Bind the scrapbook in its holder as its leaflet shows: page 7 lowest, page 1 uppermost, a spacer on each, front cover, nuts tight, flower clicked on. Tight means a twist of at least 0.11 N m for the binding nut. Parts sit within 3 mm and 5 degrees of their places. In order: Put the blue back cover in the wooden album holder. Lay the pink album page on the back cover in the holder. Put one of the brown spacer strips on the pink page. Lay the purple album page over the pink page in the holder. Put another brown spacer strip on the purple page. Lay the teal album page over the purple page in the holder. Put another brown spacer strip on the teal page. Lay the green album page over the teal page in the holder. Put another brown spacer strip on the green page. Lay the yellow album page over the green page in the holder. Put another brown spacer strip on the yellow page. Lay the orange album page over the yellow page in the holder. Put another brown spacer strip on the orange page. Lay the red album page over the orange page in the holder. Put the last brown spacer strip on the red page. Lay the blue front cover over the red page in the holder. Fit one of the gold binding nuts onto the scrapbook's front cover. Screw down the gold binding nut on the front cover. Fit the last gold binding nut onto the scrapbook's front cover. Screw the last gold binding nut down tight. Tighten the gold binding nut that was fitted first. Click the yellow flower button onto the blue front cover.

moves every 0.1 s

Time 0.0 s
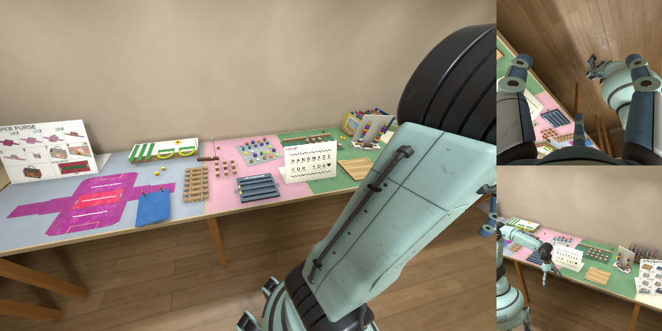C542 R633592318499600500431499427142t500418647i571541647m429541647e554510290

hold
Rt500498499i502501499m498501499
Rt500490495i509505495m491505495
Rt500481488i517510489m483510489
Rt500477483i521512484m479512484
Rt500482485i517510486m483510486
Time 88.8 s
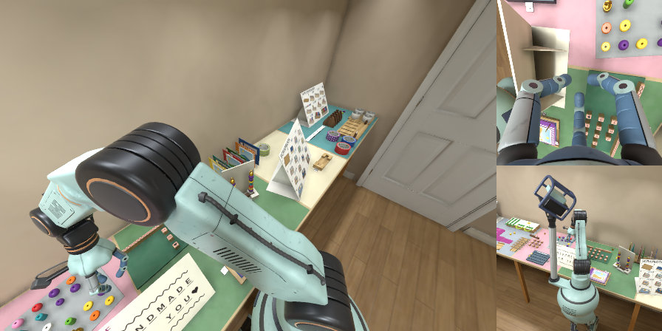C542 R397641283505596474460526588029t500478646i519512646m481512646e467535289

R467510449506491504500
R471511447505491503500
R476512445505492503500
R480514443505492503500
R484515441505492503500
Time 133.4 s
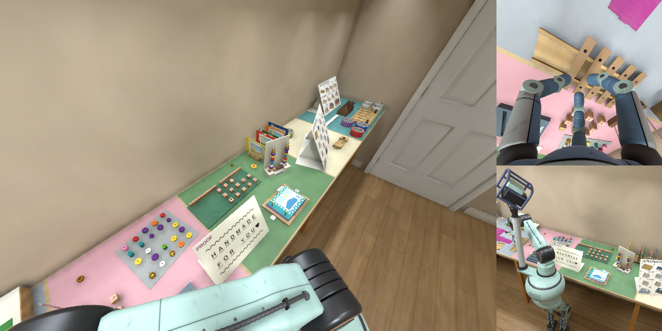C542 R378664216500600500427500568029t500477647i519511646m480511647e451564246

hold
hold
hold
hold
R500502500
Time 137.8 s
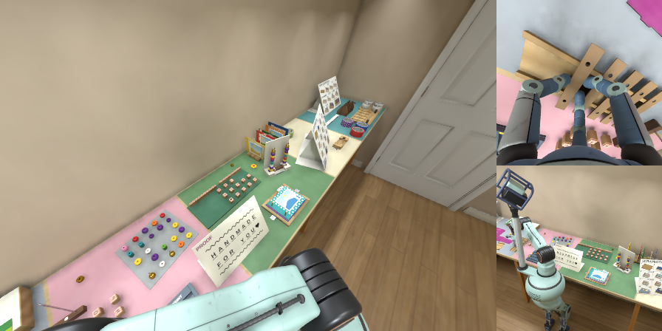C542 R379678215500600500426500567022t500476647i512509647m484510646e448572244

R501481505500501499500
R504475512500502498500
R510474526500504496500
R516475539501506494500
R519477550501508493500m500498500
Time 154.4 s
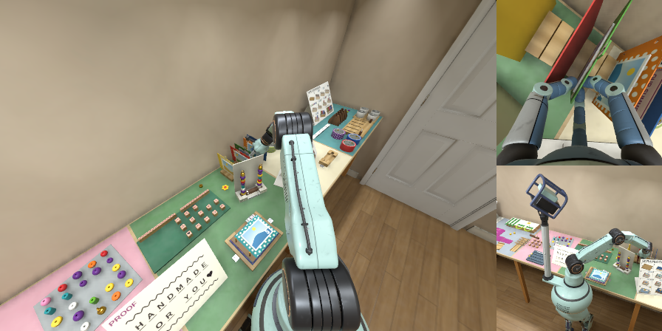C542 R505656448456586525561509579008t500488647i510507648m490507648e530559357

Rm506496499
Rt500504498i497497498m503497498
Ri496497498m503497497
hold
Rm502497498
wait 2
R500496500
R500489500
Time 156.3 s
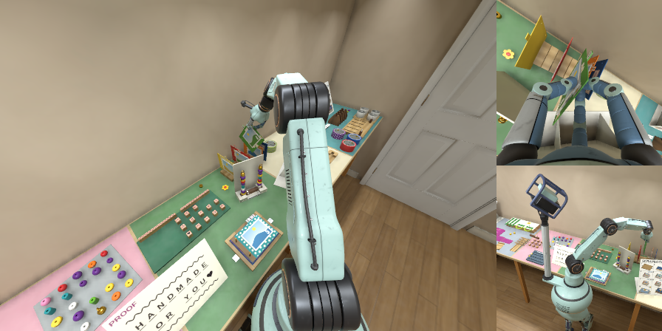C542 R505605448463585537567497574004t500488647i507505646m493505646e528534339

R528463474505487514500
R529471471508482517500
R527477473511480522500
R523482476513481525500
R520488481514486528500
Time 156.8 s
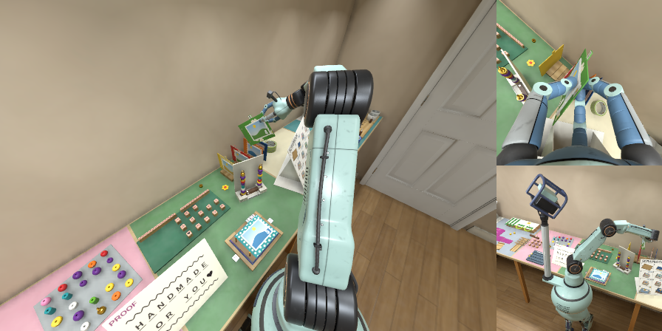C542 R517588433427560533542502591004t500488647i507505646m493505646e541528332

R518491485514492530500
R516494490511497525500
R513496495508500517500
R507499498
R502500500501500503500
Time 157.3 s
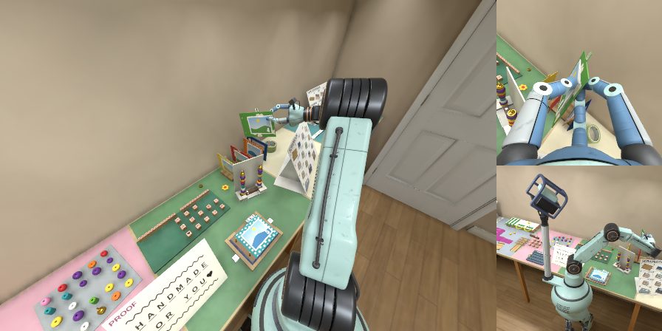C542 R524583429409524535536500593004t500488647i507505646m493505646e550531334

R500501500
hold
hold
hold
hold
R500501500
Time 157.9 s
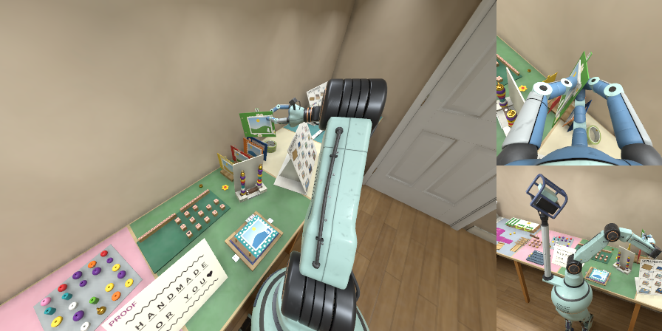C542 R524583429409523535536500593004t500488647i507505646m493505646e550532335

hold
hold
hold
R500501500501499503500
R500502500503498508500
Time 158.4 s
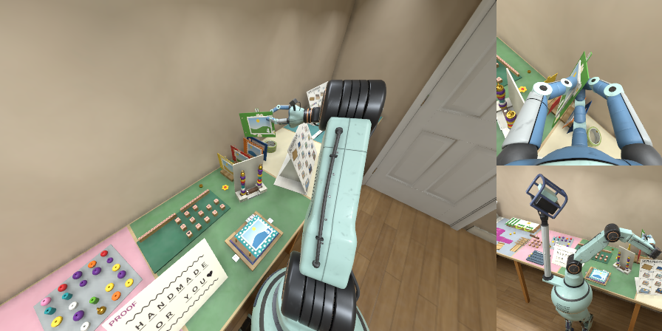C542 R524584429408520535535500594004t500488647i507505646m493505646e550532335

R501503500505496515500
R501504500507495520500
R503504499508495523500
R504504498508495523500
R503503498506497517500
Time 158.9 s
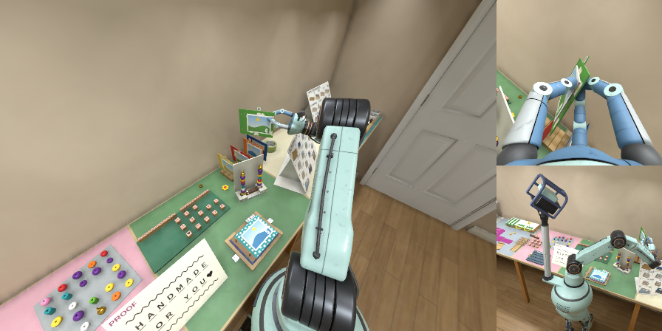C542 R525585428406482527528500596004t500488647i507506646m493505646e555545345

R502502498503498511500
R501500498502499506500
hold
hold
hold
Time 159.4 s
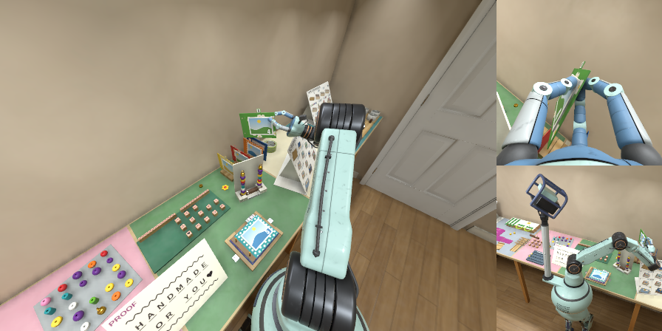C542 R526585428407474526527500596004t500488647i507506646m493505646e556549348

Rt500508497i494495497m506495496
R499500498499499500500t500513494i488492493m512492492
R497500493496498501500t500517491i483489488m518489488
R493500485492495502500i483489488m517488488
R488502472486491503500
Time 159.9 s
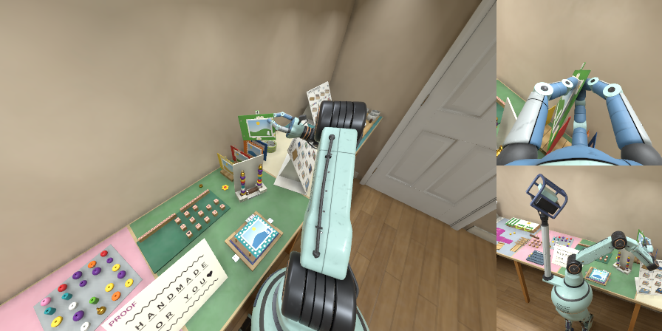C542 R523585423406475523522509597001t500489647i506505646m495505646e555547347

R484504461480487503500
R483509455476485501500
R483515452474483499500
R485523452474483497500
R488529453475483495500
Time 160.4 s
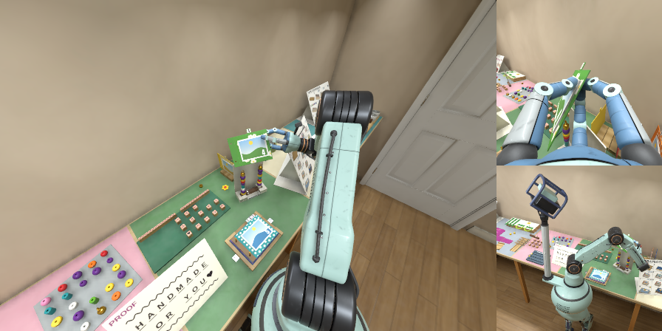C542 R515593398402482507497552586001t500489647i506505646m495505646e552539342

R491534456476484492500
R494539459476484489500
R497544462477485487500
R500547463477486486500
R502550465477486484500
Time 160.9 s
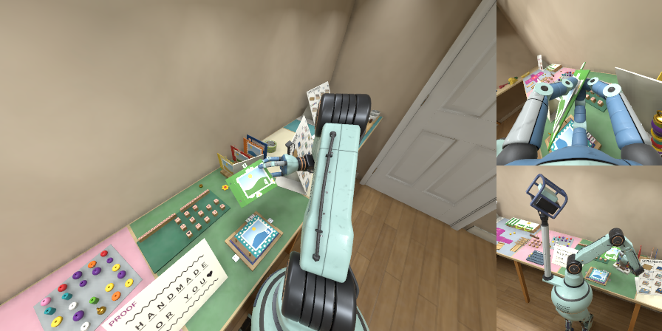C542 R513616376401501485493584554001t500489647i506505646m495505646e553541343

R504551467478487483500
R506551469479489482500
R508550471481490482500
R507548477485492485500
R505543484489495489500
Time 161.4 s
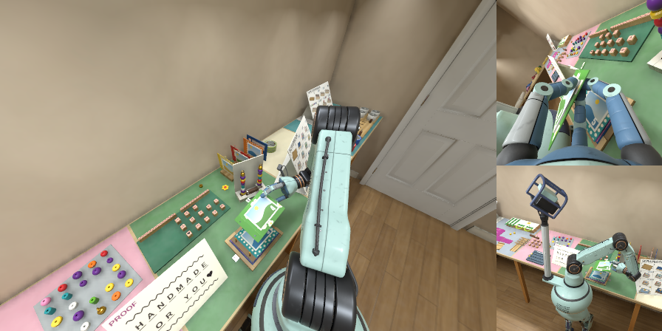C542 R516643360409519464512597523001t500489647i506505646m495505646e555551350

R503531491494497493500
R501519497
R500509499
R500503500
R500500500500500499500
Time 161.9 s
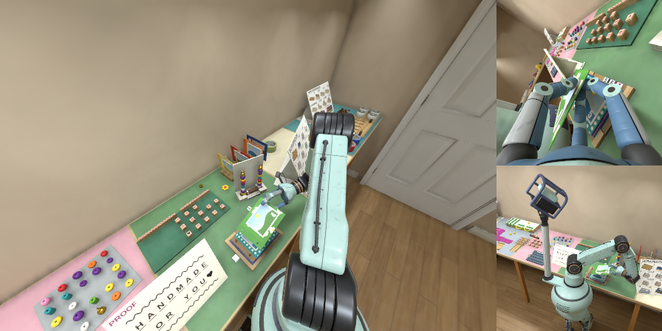C542 R517650359410522462515597520001t500489647i506505646m495505646e556557353

hold
hold
R498501498
R495503495499501500500
R491505491498502500500
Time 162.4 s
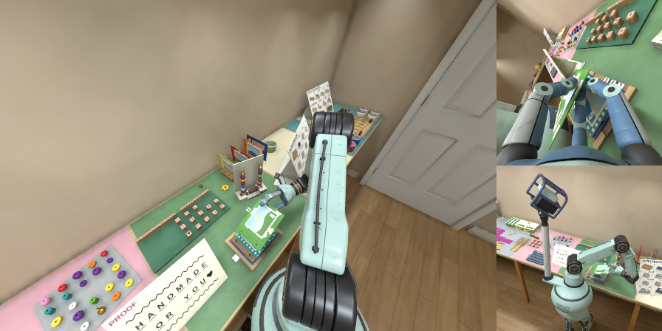C542 R516651357410522462516597519001t500489647i506505646m495505646e555557353

R488507488498502500500
R489508488498502500500
R492508491
R496507495
R498504498
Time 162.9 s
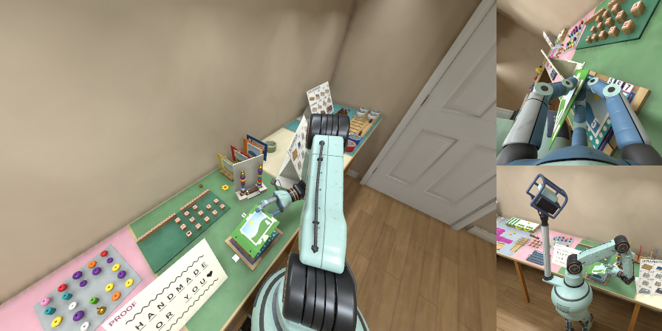C542 R511655352409521464517597516001t500489647i506505646m495505646e554558354

R499502499
hold
hold
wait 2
R500502501
R500504501
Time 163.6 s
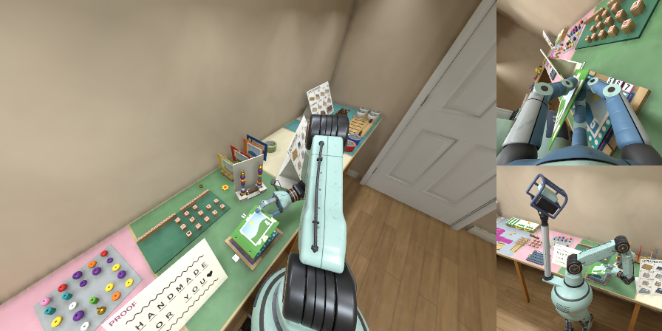C542 R511656352409521464517597516001t500489647i506505646m495505646e554559355

R500505500
R500505500
R500506500
R500507500
R500509500
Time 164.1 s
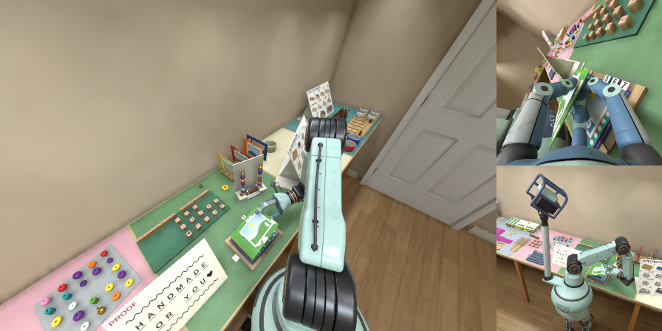C542 R511659352409521464516597516001t500489647i506505646m495505646e554562356

R500511500500501500500
R500511500
R500509500
hold
R500501500
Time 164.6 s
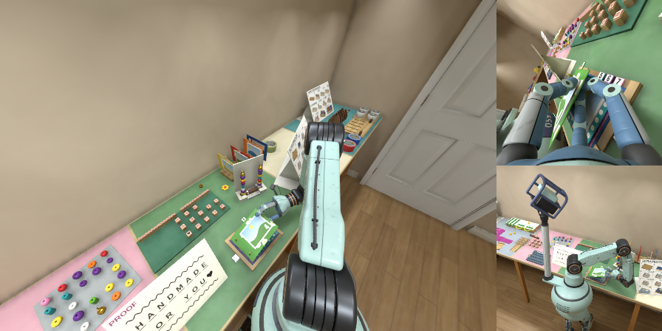C542 R511664353409521465517597516001t500489647i506505646m495505646e555566358

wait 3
Ri484490489m515489489
R501500500501499498500t500507496i492495495m508495495
R502500500502498495500t500499500i501500500m499500500
R502500501504498492500t500498500i502501500m498501500
R503501501506497489500t500496500i504502500m497502500
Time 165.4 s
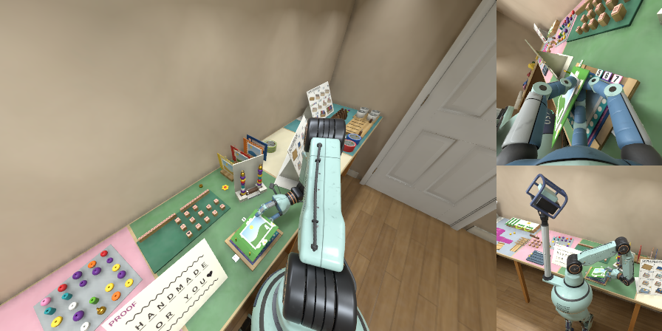C542 R511664353412531464524595521006t500486647i508506646m493506646e554562356

R505502499506494487500t500490499i509505500m489506500
R505502497506492485500t500490499i510505500m488505500
R506504497506490484500t500495500
R506505496506488483500i504501501m496501501
R506506495505488484500t500501500
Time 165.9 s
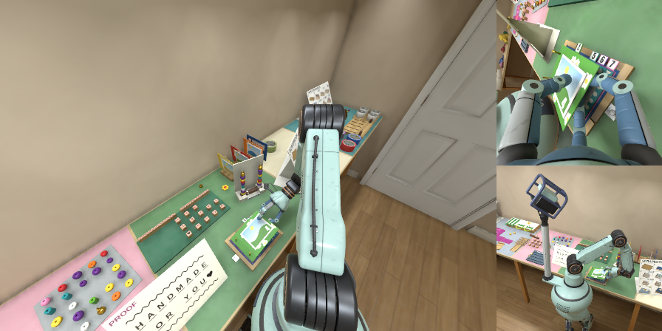C542 R515667350432558455545581537028t500478647i518511646m482511646e546551351

R506507495505488486500
R506508497504489489500
R505508498503491493500
R505506500502493495500
R506504502502495497500
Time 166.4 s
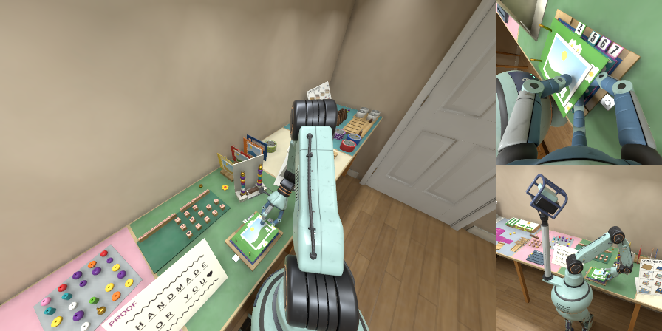C542 R519671349450570449549572550027t500478647i519510647m482510647e539547350

R507500504501497498500m499500500
R507496505
R505490505
R503484503
R501481502
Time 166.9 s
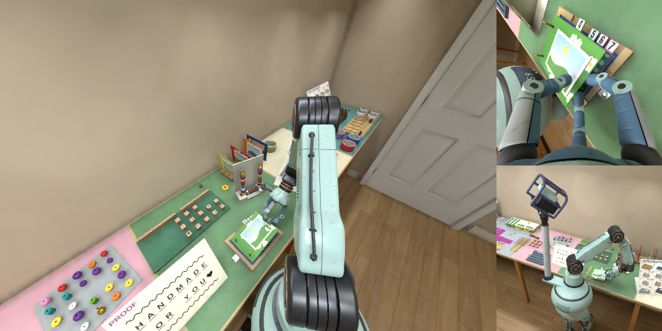C542 R521667351452571448549571551027t500478647i519511647m481511647e540545348

R501480501
R501484501
R500489500
hold
hold
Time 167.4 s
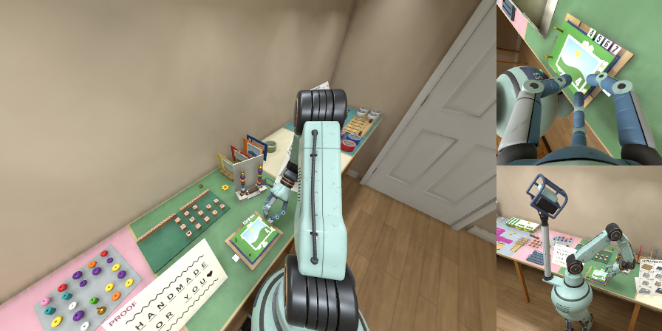C542 R522660351452571448549571551027t500478647i519511647m481511647e539540344

R500500500
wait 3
R491496499500497500500t500499500i501501500m500501500
R480491497500494499500
R464484493501489498500
R451479490502485497500
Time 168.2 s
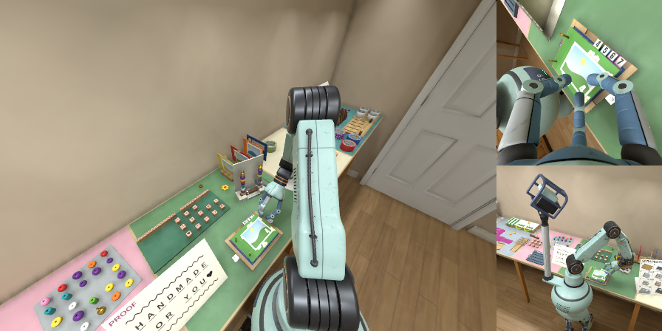C542 R513657350458572445545570556029t500478647i519511647m481511647e532537341

R443478486502482497500
R441480484503481496500
R439483482504480496500
R438487480505480497500
R438491479506480497500
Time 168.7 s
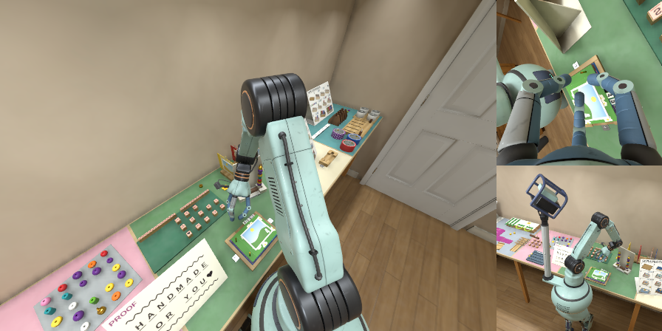C542 R483647341485578439527562574029t500477647i520512647m481511647e508529328

R439494478507481498500
R439496477507482498500
R440499476508483499500
R441502474508484500500
R441503472508485501500
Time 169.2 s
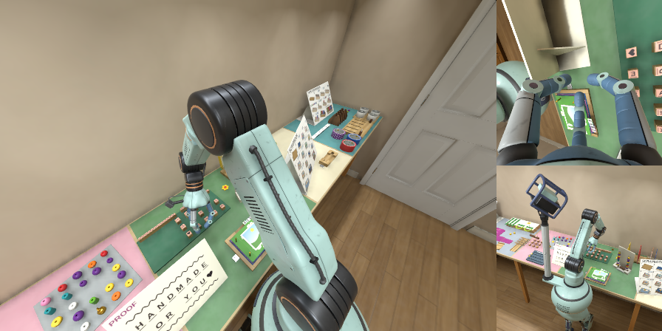C542 R451646328508586450501550587029t500477647i520512647m481511647e489530316

R443505469508486502500
R445506467508487502500
R446507465508487503500
R448508462507488504500
R451508459507488504500
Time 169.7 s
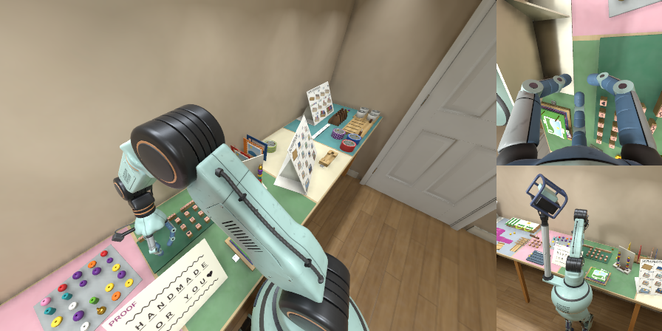C542 R422649310516593467476536590029t500477647i520512647m481511647e473535304

R454508457507489504500
R457509454506490504500
R459509451505490505500
R462509450505490505500
R465509448505490505500
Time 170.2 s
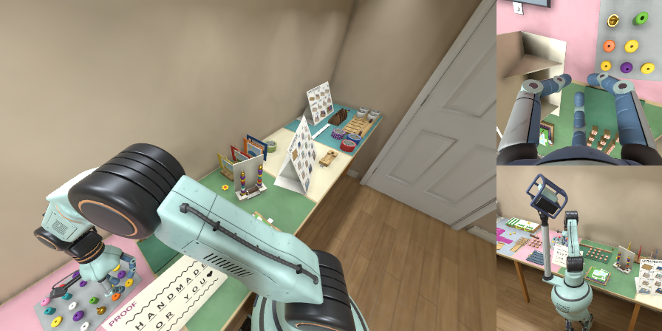C542 R399654285515597482456523587029t500477647i520512647m481511647e460543288

R469510446505491505500
R472510443505491505500
R476509441504490505500
R479509441504491506500
R483509440504491506500
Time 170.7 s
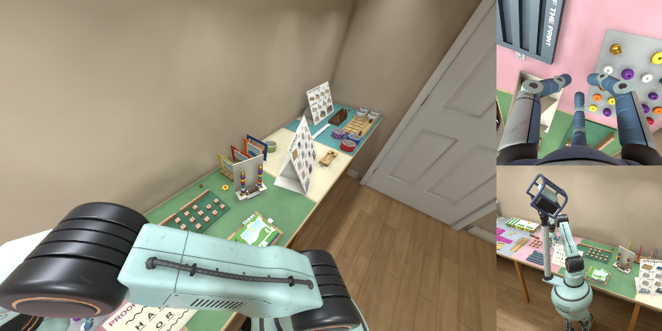C542 R384659254509599493440511579029t500477647i520512647m481511647e453552269

R487509440503491505500
R490509439503491505500
R493508444503492505500
R497506456502494504500
R499504472501497503500
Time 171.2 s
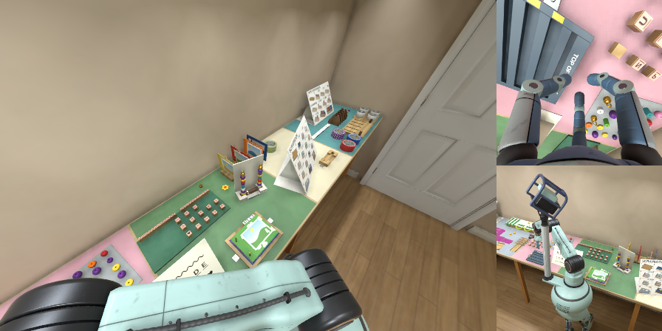C542 R379663227502600500428502570029t500477647i520512647m481511647e451561251

R500501487
R500500496
hold
hold
R500500500500499500500
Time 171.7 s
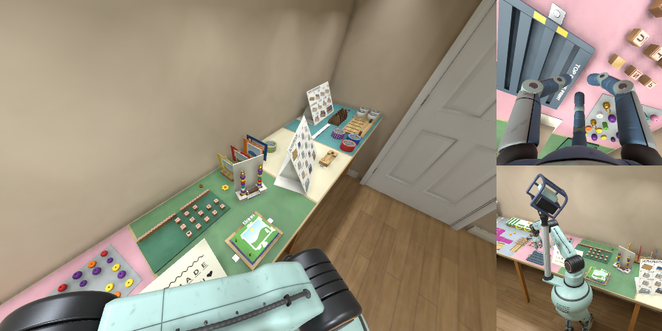C542 R379664221500600500427500569029t500477647i520512647m481511647e451561249

hold
B500502500
B500506500
B500511500
B500515500
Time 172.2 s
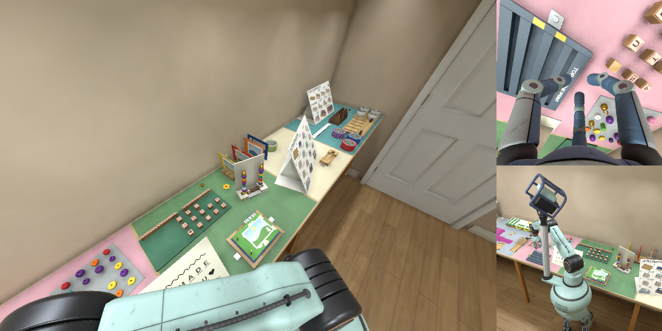C542 R379664221500600500427500568029t500477647i520512647m481511647e451561250

B500520500
B500523500
B500527500
B501530499
B501533499
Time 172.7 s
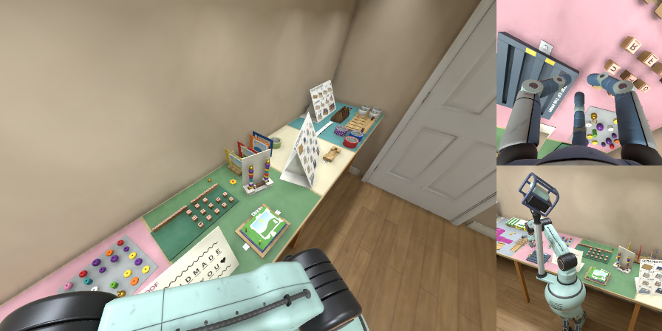C542 R379664221500600500427500568029t500477647i520512647m481511647e452561250

B500535500
B500536500
B500537500
B500537500
B500538500
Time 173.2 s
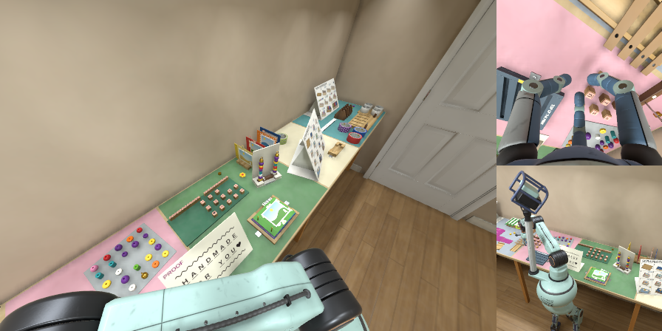C542 R379664221500600500427500568029t500477647i520512647m481511647e453561251

B501537499
B501537499
B500534500
B500532500
B500529500
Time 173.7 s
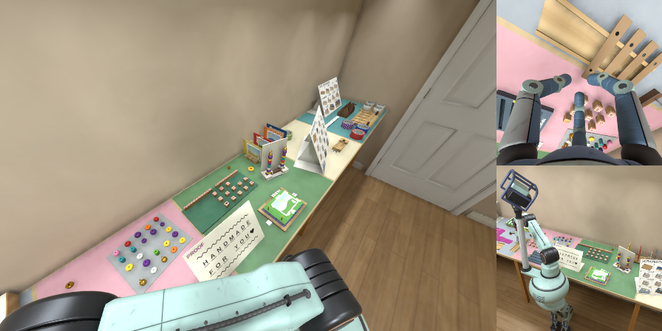C542 R379664222500600500427500568029t500477647i520512647m481511647e452561251

B500527500
B500524500
B500519500
B500515500
B501511500
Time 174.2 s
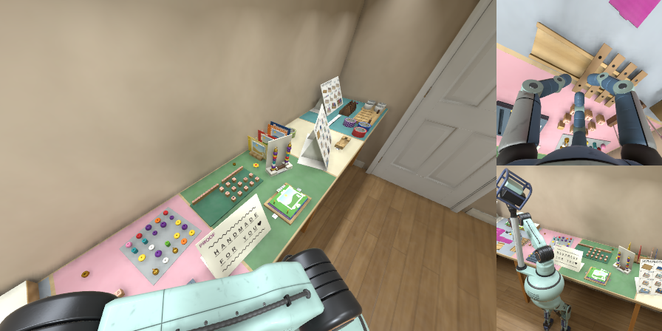C542 R379664221500600500427500568029t500477647i520512647m481511647e451561249

B501506500
hold
hold
hold
hold
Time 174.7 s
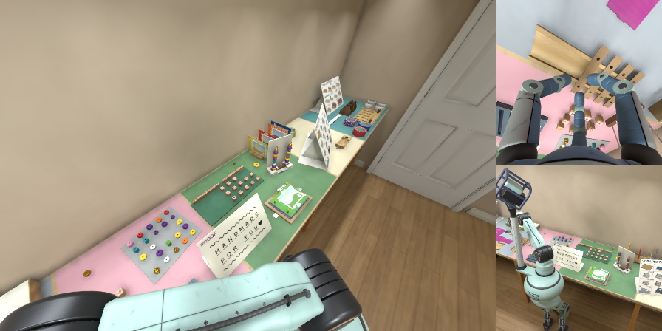C542 R379664221500600500427500568029t500477647i520512647m481511647e451561249

hold
R498504502
R495507504501499500500
R492512507
R490514508
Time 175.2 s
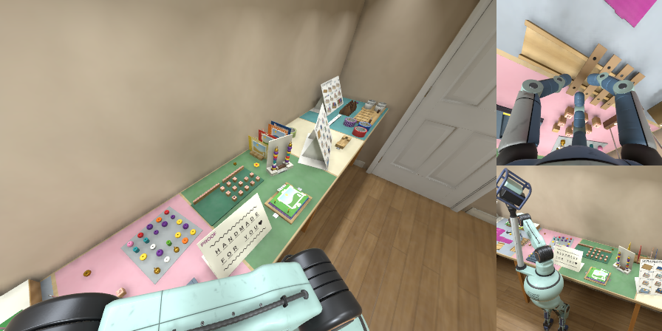C542 R377668224500600501426499567029t500477647i520512647m481511647e450565249

R491513507499500500500
R493509505499501500500
R496505504
R499502502
hold
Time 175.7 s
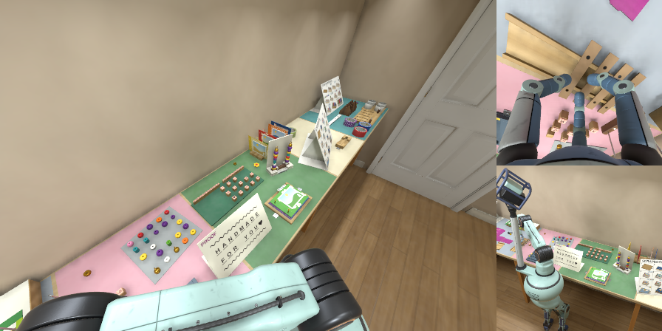C542 R374671226500600500427500568029t500477647i520512647m481511647e447569251

hold
R500500499
hold
R500503500
R500507500
R500510500
